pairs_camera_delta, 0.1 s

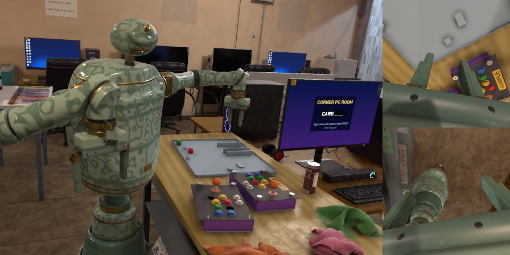R -216 126 795, -6 96 28, -73 15 -67, 110. L 205 -23 1558, -7 96 26, 89 18 -42, 42. Base. Camera 1463, 7 -96 -27

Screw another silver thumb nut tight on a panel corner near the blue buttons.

R: position x=+0 y=+0 z=+0 | L: position x=+0 y=+0 z=+0 | base forward=-1 left=-4 turn_left=+0.0
